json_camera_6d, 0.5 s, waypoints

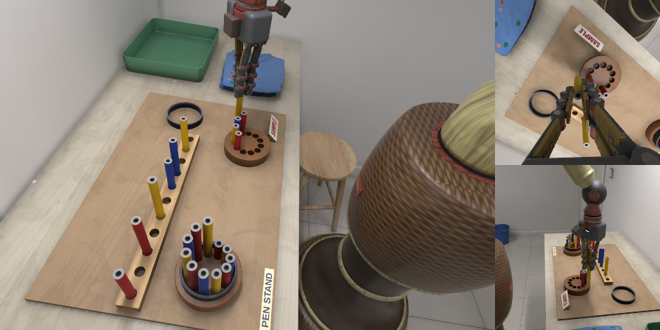R -15 -187 681, -11 66 75, 53 68 -52, 14. Camera 553, 10 -65 -75
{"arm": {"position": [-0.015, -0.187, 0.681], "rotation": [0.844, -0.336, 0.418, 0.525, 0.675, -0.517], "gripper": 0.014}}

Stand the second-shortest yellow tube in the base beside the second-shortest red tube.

{"arm": {"position": [0.013, -0.151, 0.685], "rotation": [0.918, -0.229, 0.325, 0.384, 0.721, -0.577], "gripper": 0.010}}
